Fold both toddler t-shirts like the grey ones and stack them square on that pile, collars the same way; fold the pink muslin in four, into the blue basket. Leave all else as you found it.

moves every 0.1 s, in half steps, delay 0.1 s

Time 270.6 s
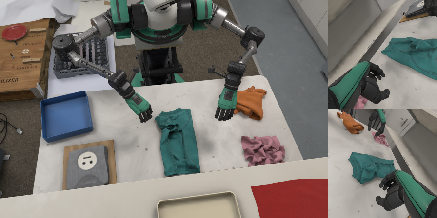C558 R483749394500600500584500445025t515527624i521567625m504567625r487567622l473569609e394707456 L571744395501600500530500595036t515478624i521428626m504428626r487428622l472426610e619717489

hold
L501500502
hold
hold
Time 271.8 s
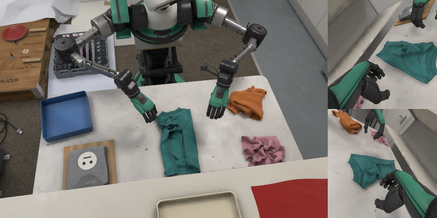C558 R488751396500600500581500441040t515519624i521574625m504575625r487575622l473577609e396707454 L560746399500600500535500594040t515481624i521426626m504426626r487425622l472424610e619714489

R527516511500508500500 L451520523502508499500
R525518510500508500500 L452522525500508500500e495504494
R525518510499510498500 L454524524500506500500
R524518509499508498500 L457524522500506500500
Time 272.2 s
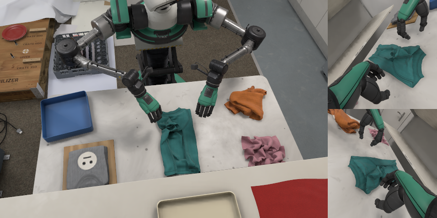C558 R494755399500600500577500436040t515519624i521574625m504575625r487575622l473577609e399709451 L550750404500600500540500592040t515481624i521426626m504426626r487425622l472424610e618715487

R522522509500506500500 L458526524501508502500
R520526508500506500500e513502490 L462528522501508502500
R520526508500506500500 L465534523500508500500
R517522508500506500500 L468536522500508500500
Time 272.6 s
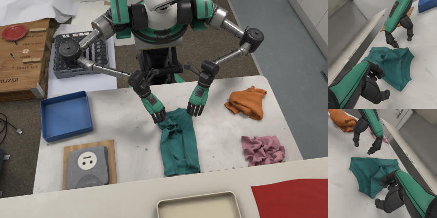C558 R499760400500600500573500432040t515519624i521574625m504575625r487575622l473577609e401710449 L541756408500600501545499589040t515481624i521426626m504426626r487425622l472424610e616718485

R514522507500506500500 L474534519500506500500
R511518504 L482526513500504500500
R505512502498502501500 L489516510
L494508505500502500500
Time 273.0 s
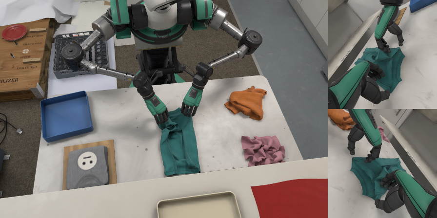C558 R502764402500600500571500430040t515519624i521574625m504575625r487575622l473577609e404712447 L536763412500600501548499588040t515481624i521426626m504426626r487425622l472424610e615721485

R501500502
hold
hold
R500502500 L500500500
R500508500 L500506500
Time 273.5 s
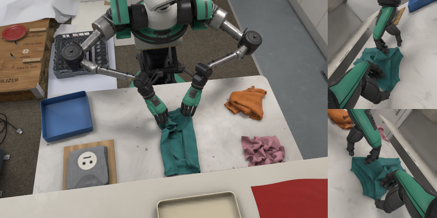C558 R502765402500600500571500429040t515519624i521574625m504575625r487575622l473577609e404712447 L535764412500600501549499587040t515481624i521426626m504426626r487425622l472424610e615722485

R500516500 L500512500
R500522500 L500514500
R500520500 L501510502
R500514500
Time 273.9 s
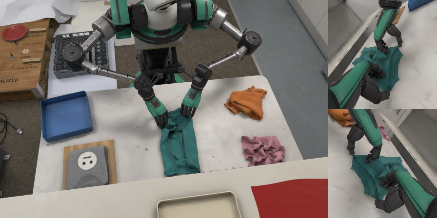C558 R502769402500600500571500429040t515519624i521574625m504575625r487575622l473577609e404713447 L535766412500600501549499587040t515481624i521426626m504426626r487425622l472424610e615723485

R501508502
R501506502 L500500500
R500506500 L500504500
R500506500
